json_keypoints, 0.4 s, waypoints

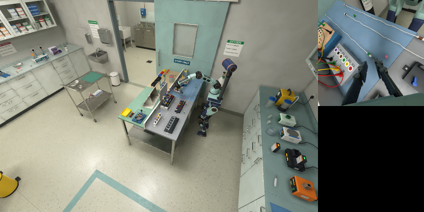R 538 132 955, -19 -51 -84, -81 56 -16, 28. Base. Camera 48 2000 2427, 32 -65 -69, -90 -43 -2
{"arm": {"points": [560.3, 193.2, 1055.9, 557.2, 118.3, 959.1, 518.3, 145.2, 951.5]}, "base": [0.0, 0.0, 0.000]}

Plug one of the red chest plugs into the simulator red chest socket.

{"arm": {"points": [563.8, 209.4, 999.7, 554.2, 120.1, 916.6, 509.8, 137.9, 916.4]}, "base": [0.0, -0.2, 0.000]}
